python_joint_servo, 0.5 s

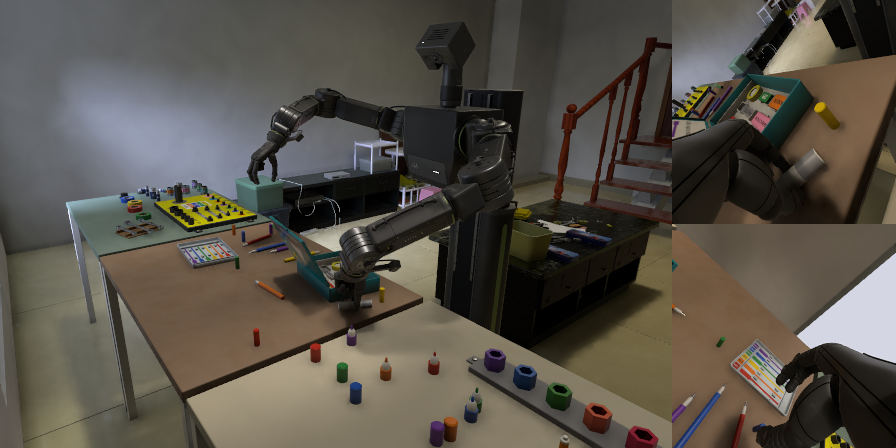R joints 112 50 -112 103 75 -55 49, 581 -199 216, 0 0 -100, 98 18 0, 44, tips 13 11 104, 20 67 105, 5 68 105, -9 34 55, -18 33 50. L joints 79 51 -105 67 132 -70 -104, 510 293 14, 0 0 -100, 26 97 0, 9, tips 12 -23 104, 13 -55 105, 6 -36 62, -8 -34 56, -18 -33 50. Torso joints 656. Base. Camera 930 1135 517, -38 -87 -31, -91 40 0
right.servo_j([1.960, 0.881, -1.963, 1.801, 1.313, -0.956, 0.855])
right.gripper.move(0.044)
right.move_thumb(0.013, 0.011, 0.104)
right.move_index(0.020, 0.067, 0.105)
right.move_middle(0.005, 0.068, 0.105)
right.move_ring(-0.009, 0.034, 0.055)
right.move_little(-0.018, 0.033, 0.050)
left.servo_j([1.383, 0.893, -1.829, 1.177, 2.312, -1.216, -1.813])
left.gripper.move(0.009)
left.move_thumb(0.012, -0.023, 0.104)
left.move_index(0.013, -0.055, 0.105)
left.move_middle(0.006, -0.036, 0.062)
left.move_ring(-0.008, -0.034, 0.056)
left.move_little(-0.018, -0.033, 0.050)
torso.move(0.656)
base.move(0.000, 0.000, 0.000)

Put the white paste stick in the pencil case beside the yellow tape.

right.move_index(0.020, 0.066, 0.105)
right.move_middle(0.005, 0.067, 0.105)
right.move_ring(-0.009, 0.033, 0.055)
left.gripper.move(0.000)
left.move_thumb(0.014, -0.032, 0.102)
left.move_index(0.014, -0.046, 0.103)
left.move_middle(0.005, -0.036, 0.060)
left.move_ring(-0.008, -0.034, 0.054)
left.move_little(-0.018, -0.033, 0.048)
